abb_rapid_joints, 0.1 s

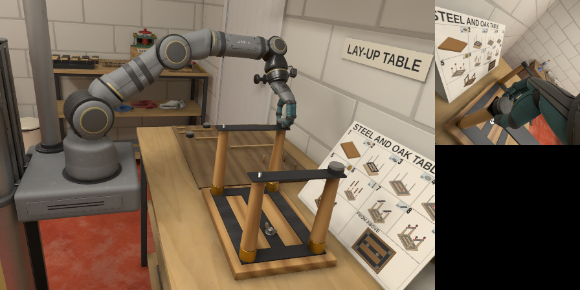R joints -16 48 -15 46 -26 90 96, 594 -18 261, 0 0 -100, 1 -100 0, 32, tips 11 16 105, 20 61 105, 4 59 105. Torso joints 583. Base. Camera 119 -835 571, 30 87 -40, 95 -29 9
MoveAbsJ [-16.1,48.3,-15.1,46.1,-25.6,90.2,95.6], vmax, fine, tool0;
g_MoveTo 31.7;
Set_thumb [11.2,15.6,104.6];
Set_index [19.8,60.6,105.0];
Set_middle [4.4,59.4,105.0];
Set_torso [582.8];
Set_base [0.0,0.0,0.0];

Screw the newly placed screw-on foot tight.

MoveAbsJ [-17.0,36.8,-13.2,64.8,-29.6,72.2,84.2], vmax, fine, tool0;
g_MoveTo 36.6;
Set_thumb [13.2,12.6,104.6];
Set_index [19.8,62.9,105.0];
Set_middle [4.4,62.4,105.0];
Set_base [0.1,-0.1,0.0];
